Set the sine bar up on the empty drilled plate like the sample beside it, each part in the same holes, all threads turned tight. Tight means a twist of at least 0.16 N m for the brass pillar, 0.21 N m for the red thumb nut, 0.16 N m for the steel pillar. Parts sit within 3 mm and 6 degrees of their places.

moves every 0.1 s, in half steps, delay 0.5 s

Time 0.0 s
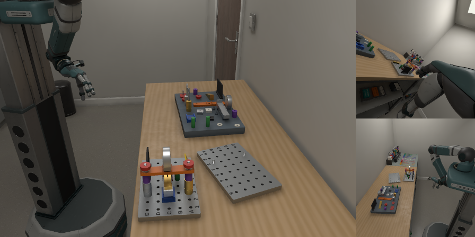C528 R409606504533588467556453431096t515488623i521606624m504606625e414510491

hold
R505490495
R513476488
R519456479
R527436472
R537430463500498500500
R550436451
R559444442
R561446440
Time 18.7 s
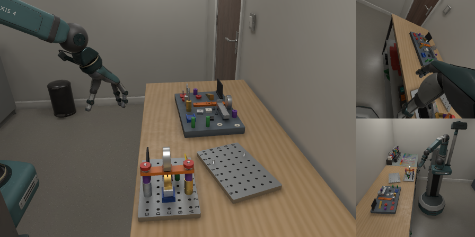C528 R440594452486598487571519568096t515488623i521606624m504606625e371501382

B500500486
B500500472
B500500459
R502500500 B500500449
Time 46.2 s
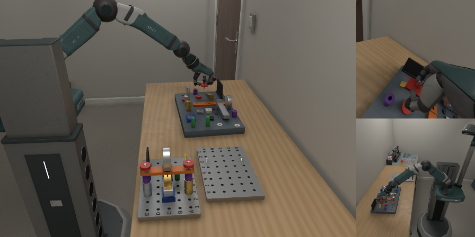C528 R531627577499598519600500504016t518525607i518567608m506545563e430531541

B487500500
B479500500
B471500500
B464500500
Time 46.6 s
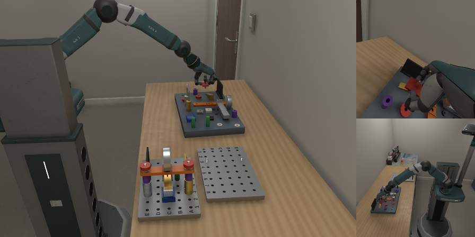C528 R532627577500598519600500504016t518525607i518567608m506545563e430532541

B458500501
B452500501
B446500501
B441500501
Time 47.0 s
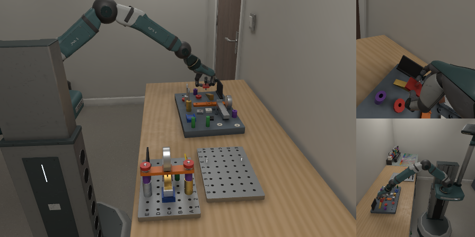C528 R532627571500598519600500504016t518525607i518567608m506545563e430532536

B437500501
B434500501
B431500501
B428500501
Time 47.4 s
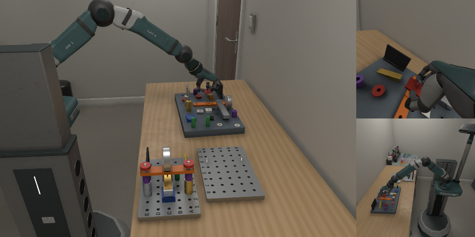C528 R533627553500598519600500504016t518525607i518567608m506545563e431532519

B426500500
B426500500
B426500501
B427500501
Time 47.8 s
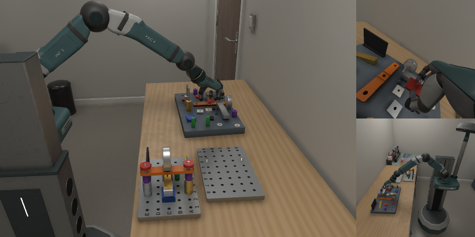C528 R534627526500598519600500504016t518525607i518567608m506545563e432532493

B428500501
B429500501
B433500501
B437500501
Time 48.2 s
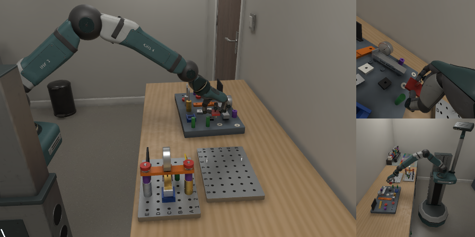C528 R535627495500598519600500504016t518525607i518567608m506545563e433532462

B441500501
B445500500
B451500500
R500500500 B458500500
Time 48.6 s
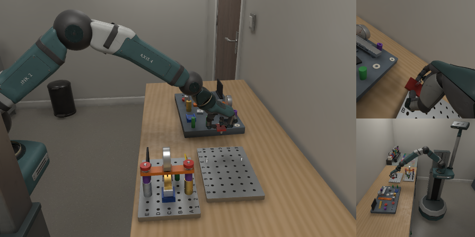C528 R536627465500598519600500505016t518525607i518567608m506545563e434532432

B464500501
B471500501
B477500500
B484500500
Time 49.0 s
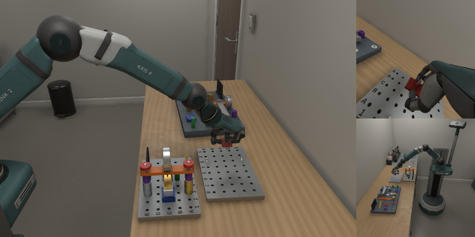C528 R537627440500598519600500505016t518525607i518567608m506545563e435532406

B492500500
hold
hold
hold
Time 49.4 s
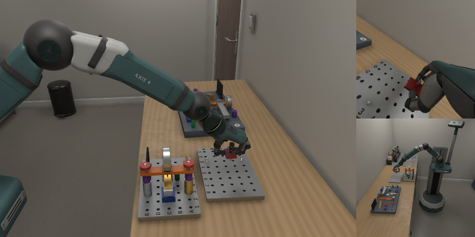C528 R538627426500598519600500505016t518525607i518567608m506545563e436532390

hold
R500506506500500503500
R499516514500500506500
R501534516500498506500
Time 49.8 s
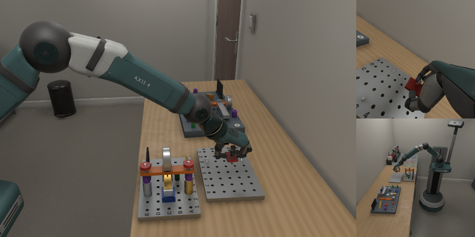C528 R538627424499598519600500505016t518525607i518567608m506545563e436532386

R501550513498498504500
R501554507
R500548503
R499532499
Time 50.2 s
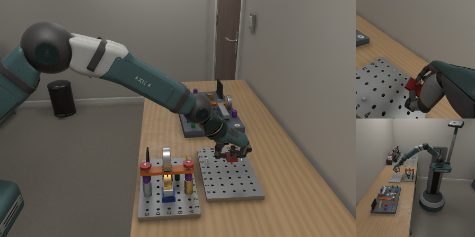C528 R538628424498598519600501505016t518525607i518567608m506545563e436532386

R499516499
R500504500
hold
R500500500
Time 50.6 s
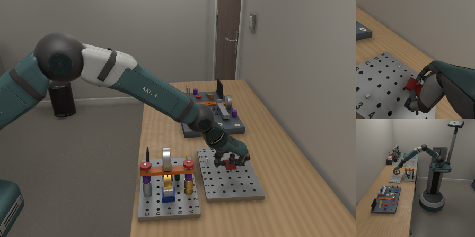C528 R538638427495598518600504506016t518525607i518567608m506545563e440538389

hold
hold
hold
R499500501
R499502501501500499500
